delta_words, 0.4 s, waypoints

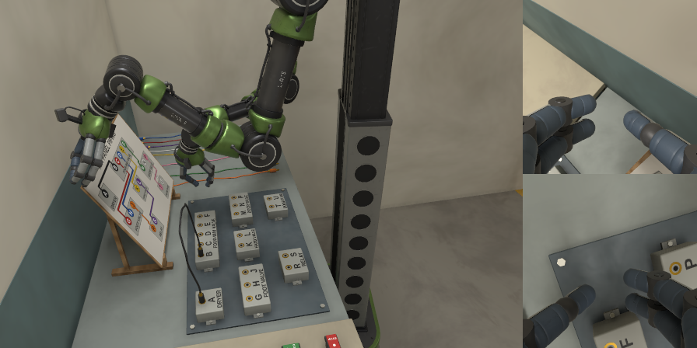R -236 714 1084, 17 97 19, 98 -17 -5, 24, tips 0 -21 145, 12 20 146, -12 20 146. L -419 444 716, -33 74 -58, -68 24 69, 23, tips 0 20 146, 12 -20 146, -12 -19 147. Base. Camera 822, -3 54 84, 100 6 0

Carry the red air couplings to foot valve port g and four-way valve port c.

R left 1 down 1 away 5 tipaway 0 close 1i500500500m500501500 L left 2 up 1 away 7 tipaway 0t500500500i500500500m500499500 B514439393
